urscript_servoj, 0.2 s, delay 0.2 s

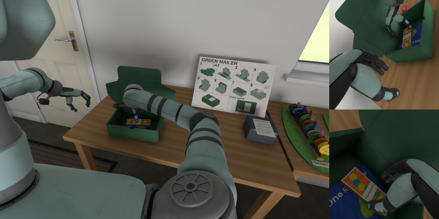R joints 84 30 -64 85 68 -94 96, 620 -1 826, 0 0 -100, 100 7 0, 51, tips 13 7 105, 18 71 106, 3 71 105. L joints 52 75 -28 113 100 -65 17, 549 233 904, 14 -6 -99, -69 71 -14, 40, tips 13 -13 104, 18 -65 105, 4 -65 105. Torso joints 155. Base. Camera 10 -191 1323, 81 8 -58, 12 -99 3
servoj([1.4734, 0.5250, -1.1109, 1.4903, 1.1925, -1.6358, 1.6780]) # right
rq_move(93) # right
set_thumb([0.013, 0.007, 0.105]) # right
set_index([0.018, 0.071, 0.106]) # right
set_middle([0.003, 0.071, 0.105]) # right
servoj([0.9114, 1.3106, -0.4939, 1.9701, 1.7417, -1.1387, 0.2881]) # left
rq_move(128) # left
set_thumb([0.013, -0.013, 0.104]) # left
set_index([0.018, -0.065, 0.105]) # left
set_middle([0.004, -0.065, 0.105]) # left
set_torso([0.155])
set_base([0.000, 0.000, 0.0000])

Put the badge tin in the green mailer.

servoj([1.4961, 0.7217, -1.0655, 1.7146, 1.3544, -1.7591, 1.7541]) # right
rq_move(71) # right
set_thumb([0.013, 0.004, 0.105]) # right
set_index([0.018, 0.075, 0.106]) # right
set_middle([0.003, 0.075, 0.105]) # right
servoj([0.9105, 1.3071, -0.4966, 1.9685, 1.7380, -1.1385, 0.2882]) # left
set_index([0.018, -0.066, 0.105]) # left
set_torso([0.156])
set_base([0.000, 0.000, -0.0001])
